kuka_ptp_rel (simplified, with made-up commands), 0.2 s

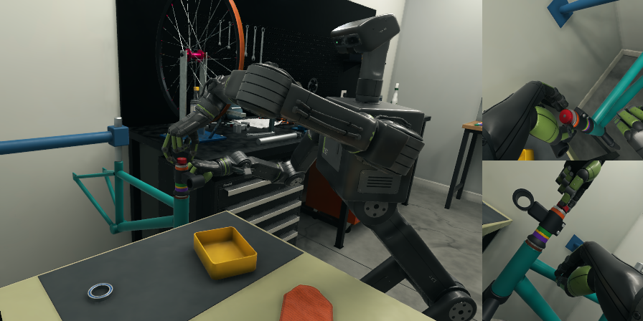R joints 13 31 -28 117 -164 29 -160, 526 -93 18, 62 36 -69, 61 33 72, 0, tips 14 42 123, 21 51 126, 4 50 125, -12 51 122, -28 53 109. L joints 111 10 -100 90 74 -89 100, 526 -5 145, 1 0 -100, -94 -34 -1, 33, tips 15 -23 125, 23 -71 126, 6 -71 125, -10 -41 63, -21 -40 55. Torso joints 349. Base. Camera 414 896 414, -6 -96 -28, -100 4 6

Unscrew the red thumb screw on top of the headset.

R: PTP_REL {A1 -0.10, A2 0.01, A3 0.00, A4 -0.07, A5 -0.03, A6 -0.16, A7 -0.02}
L: PTP_REL {A1 -1.51, A2 7.39, A3 1.62, A4 4.92, A5 -1.07, A6 13.22, A7 -22.09}
L: GRIP(32.3)
L: SET_little({little_x -0.5, little_y 0.1, little_z 1.1})
SET_torso({t1 0.8})
